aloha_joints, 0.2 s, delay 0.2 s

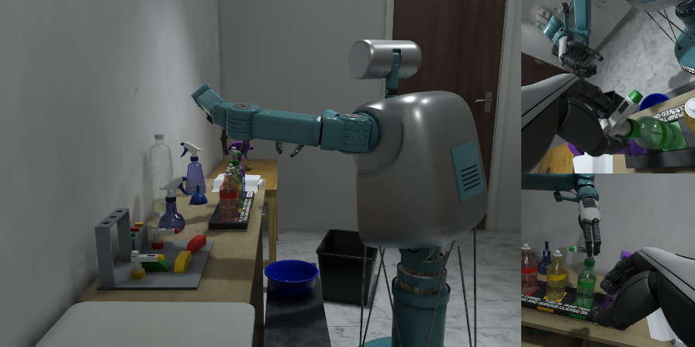R joints 66 26 -46 118 54 -60 46, 515 42 950, -4 64 -77, 82 47 34, 32, tips 15 24 124, 21 70 125, 4 71 125. L joints 111 38 -82 60 127 -90 -91, 612 216 966, 20 -10 -97, 41 91 -1, 36, tips 15 -21 125, 24 -72 126, 6 -73 125. Torso joints 171. Base. Camera -570 1292 1225, 68 -70 -21, -72 -70 -2
[1.944, 0.658, -1.439, 1.049, 2.208, -1.578, -1.594, 0.38, 0.015, -0.021, 0.125, 0.024, -0.072, 0.126, 0.006, -0.073, 0.125, 1.155, 0.448, -0.798, 2.060, 0.947, -1.048, 0.811, 0.33, 0.015, 0.024, 0.124, 0.021, 0.070, 0.125, 0.004, 0.071, 0.125, 0.171, 0.000, 0.000, 0.000]

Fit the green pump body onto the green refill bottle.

[2.027, 0.742, -1.492, 1.208, 2.192, -1.422, -1.313, 0.40, 0.015, -0.020, 0.125, 0.024, -0.073, 0.126, 0.006, -0.073, 0.125, 1.158, 0.448, -0.797, 2.063, 0.947, -1.052, 0.814, 0.33, 0.015, 0.023, 0.124, 0.021, 0.070, 0.125, 0.004, 0.071, 0.125, 0.170, 0.000, 0.000, 0.000]
